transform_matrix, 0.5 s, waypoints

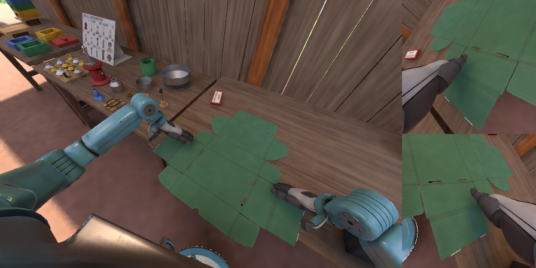R 352 -190 802, -30 -4 -95, 90 33 -30, 30, tips 55 104 74, 27 143 97, 5 154 102. L 460 273 801, -28 15 -95, -73 61 31, 30, tips 55 -104 74, 27 -143 97, 4 -155 99. Base. Head 20 50. Camera 150 26 1333, 61 22 -76, 34 -94 0
right matrix: -0.321 0.897 -0.304 0.352 0.945 0.326 -0.037 -0.190 0.066 -0.299 -0.952 0.802; gripper: 0.030; thumb: 0.055 0.104 0.074; index: 0.027 0.143 0.097; middle: 0.005 0.154 0.102
left matrix: -0.625 -0.729 -0.279 0.460 -0.778 0.611 0.146 0.273 0.064 0.308 -0.949 0.801; gripper: 0.030; thumb: 0.055 -0.104 0.074; index: 0.027 -0.143 0.097; middle: 0.004 -0.155 0.099
base: 0.000 0.000 0.000
head: 0.346 0.871

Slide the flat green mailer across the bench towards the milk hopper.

right matrix: -0.328 0.887 -0.325 0.350 0.942 0.333 -0.043 -0.190 0.070 -0.320 -0.945 0.800; gripper: 0.027; thumb: 0.056 0.104 0.074; index: 0.027 0.143 0.098; middle: 0.006 0.149 0.107
left matrix: -0.625 -0.725 -0.289 0.451 -0.777 0.610 0.152 0.276 0.066 0.320 -0.945 0.800; gripper: 0.027; index: 0.026 -0.143 0.097; middle: 0.005 -0.149 0.107
